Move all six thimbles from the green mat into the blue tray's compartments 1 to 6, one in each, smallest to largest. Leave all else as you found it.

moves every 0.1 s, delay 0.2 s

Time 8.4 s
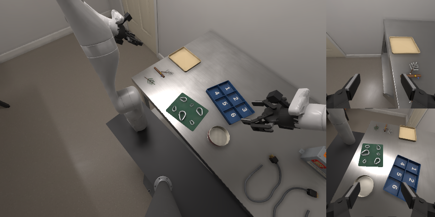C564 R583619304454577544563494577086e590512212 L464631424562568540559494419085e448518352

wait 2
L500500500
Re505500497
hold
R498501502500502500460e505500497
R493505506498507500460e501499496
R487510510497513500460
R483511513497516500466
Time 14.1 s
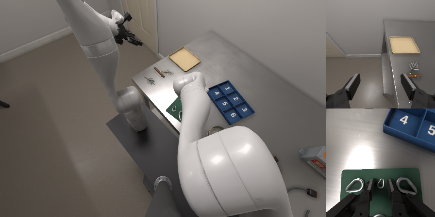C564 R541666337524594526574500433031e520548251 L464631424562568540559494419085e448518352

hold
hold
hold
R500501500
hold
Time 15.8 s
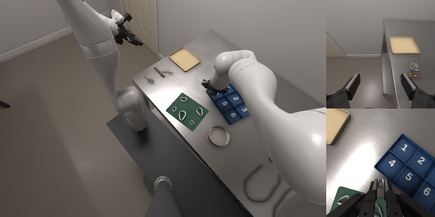C564 R568649350515593533592500460013e546535255 L464631423562568540559494419085e448518352

R544504522501487501500e566504515
R539510519501488501500e556509514
R531515515501489501500
R519516510501492501500
R512513506500496500500
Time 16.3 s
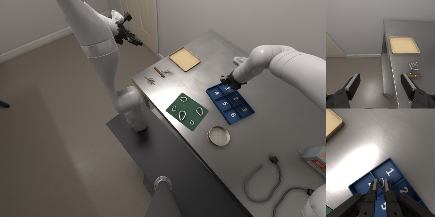C564 R592653363505593537599500486013e582538266 L464631424562568540559494419085e448518352

R505508503500498500500
hold
hold
hold
R500507500
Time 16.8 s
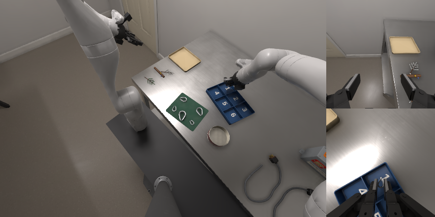C564 R595657364503593537600500491013e587541268 L464631424562568540559494419085e448518352

R499514500
R499518499
R499515500
R500512500
R500510499500500500510
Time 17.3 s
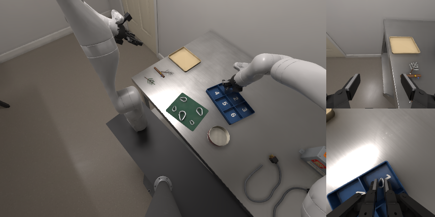C564 R595662364503593537600500490013e587543270 L464631424562568540559494419085e448518352

hold
hold
R500500501
hold
hold
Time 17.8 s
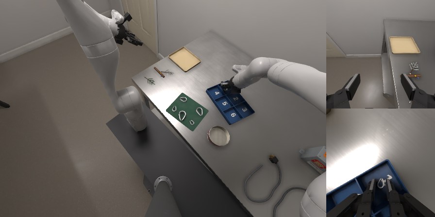C564 R595666364503593537600500490023e587544271 L464631424562568540559494419085e448518352

hold
R500489499
R498477498
R489467491500497500500
R478468479499494500511
R469475470499492500500
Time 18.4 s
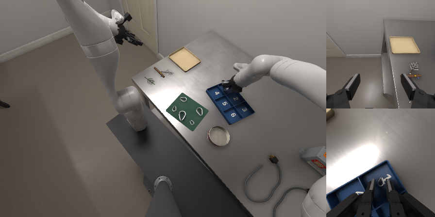C564 R594659363503593538600500491023e586540267 L464631423562568540559494419085e448518352

R464485466499490499500
R461495463498490499500
R461496464499490500500
R461498463499490500500
R460501462498490500500
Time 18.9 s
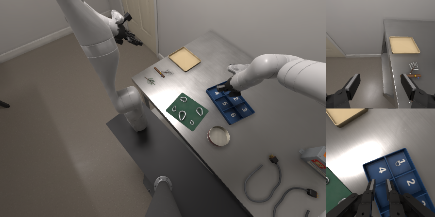C564 R578649348498593536600499506026e581529255 L464631424562568539558494419085e448518352

R459501463499490500500
R462501462499490500500
R461503462498490500500
R462506465498490500500
R467514469499491500500
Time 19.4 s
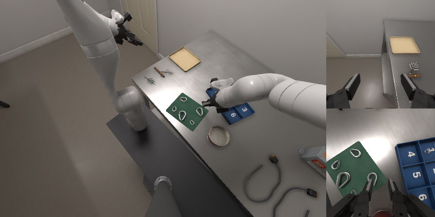C564 R556649326492594534597499526034e576521242 L464631424562568539558494419085e447518352

R475520475499492500500
R483520483499494500500
R491515492500497500500
R496508497
R500503498499499501500
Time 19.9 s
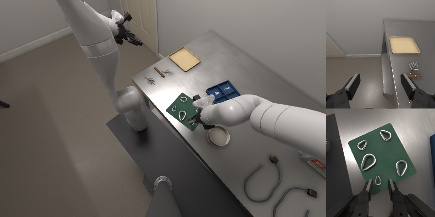C564 R540657311487594530591499541034e571521241 L464631424562568539559494419085e447518352

R500500500
R501500501500500500500
hold
hold
R500506500
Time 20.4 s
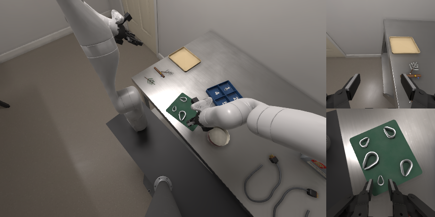C564 R539659310486594530591500542034e571522242 L464631424562568540559494419085e448518352

R500511500
R500515499
R500512500
R500511499
R500507500
